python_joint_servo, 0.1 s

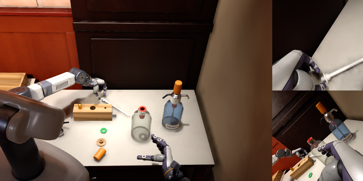R joints 46 79 -84 122 -113 -19 -101, 450 -167 950, 9 98 -17, 100 -9 0, 96, tips 15 -12 123, 21 106 124, 4 106 125, -13 107 122, -28 104 102. L joints 65 30 -72 46 81 -41 3, 750 240 798, -4 -20 -98, -98 18 0, 15, tips 15 -25 125, 15 -68 125, 6 -44 75, -10 -40 66, -22 -38 59. Torso joints 676. Base. Camera -170 -382 1884, 66 30 -69, 44 -90 4
right.servo_j([0.798, 1.381, -1.464, 2.131, -1.968, -0.324, -1.771])
right.gripper.move(0.096)
right.move_thumb(0.015, -0.012, 0.123)
right.move_index(0.021, 0.106, 0.124)
right.move_middle(0.004, 0.106, 0.125)
right.move_ring(-0.013, 0.107, 0.122)
right.move_little(-0.028, 0.104, 0.102)
left.servo_j([1.140, 0.516, -1.263, 0.806, 1.420, -0.717, 0.056])
left.gripper.move(0.015)
left.move_thumb(0.015, -0.025, 0.125)
left.move_index(0.015, -0.068, 0.125)
left.move_middle(0.006, -0.044, 0.075)
left.move_ring(-0.010, -0.040, 0.066)
left.move_little(-0.022, -0.038, 0.059)
torso.move(0.676)
base.move(0.000, 0.000, 0.000)

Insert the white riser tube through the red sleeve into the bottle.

left.servo_j([1.118, 0.497, -1.255, 0.771, 1.425, -0.695, 0.029])
left.gripper.move(0.016)
left.move_ring(-0.010, -0.041, 0.066)
left.move_little(-0.021, -0.038, 0.059)
